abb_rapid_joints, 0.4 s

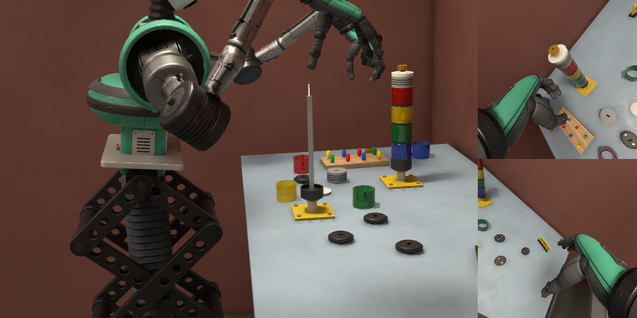R joints 24 75 33 120 83 -107 22, 379 -400 425, 0 0 -100, 100 0 0, 96, tips 15 -12 123, 21 106 124, 4 106 125, -13 107 122, -28 104 102. L joints 74 33 -36 83 58 -94 5, 610 197 297, -12 4 -99, -90 41 12, 42, tips 15 -18 124, 24 -75 125, 7 -75 125, -10 -40 66, -22 -39 59. Torso joints 237. Base. Camera 41 -1572 580, 11 96 -27, 99 -13 -6
T_ROB_R: MoveAbsJ [24.4,74.9,32.7,120.1,83.3,-107.1,22.3], vmax, fine, tool0;
T_ROB_R: g_MoveTo 96.0;
T_ROB_R: Set_thumb [14.9,-12.1,123.0];
T_ROB_R: Set_index [21.1,105.7,124.2];
T_ROB_R: Set_middle [4.0,106.3,125.3];
T_ROB_R: Set_ring [-12.5,106.7,121.6];
T_ROB_R: Set_little [-28.2,104.4,102.2];
T_ROB_L: MoveAbsJ [73.7,33.2,-36.4,82.8,57.6,-94.0,5.4], vmax, fine, tool0;
T_ROB_L: g_MoveTo 42.1;
T_ROB_L: Set_thumb [15.2,-18.2,124.3];
T_ROB_L: Set_index [23.6,-75.3,125.4];
T_ROB_L: Set_middle [6.5,-75.1,125.2];
T_ROB_L: Set_ring [-10.0,-39.9,66.0];
T_ROB_L: Set_little [-21.7,-39.1,59.1];
Set_torso [237.3];
Set_base [0.0,0.0,0.0];

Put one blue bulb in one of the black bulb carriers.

T_ROB_R: MoveAbsJ [24.4,74.9,32.8,120.1,83.3,-107.2,22.2], vmax, fine, tool0;
T_ROB_R: Set_thumb [14.9,-12.0,123.1];
T_ROB_R: Set_index [21.1,105.6,124.3];
T_ROB_R: Set_ring [-12.6,106.7,121.6];
T_ROB_L: MoveAbsJ [63.5,40.0,-42.8,67.8,73.4,-69.0,-25.8], vmax, fine, tool0;
T_ROB_L: Set_thumb [15.2,-18.5,124.3];
T_ROB_L: Set_index [23.6,-74.9,125.3];
T_ROB_L: Set_middle [6.8,-75.2,125.3];
T_ROB_L: Set_little [-21.5,-39.1,59.1];
Set_base [-0.1,0.0,0.0];
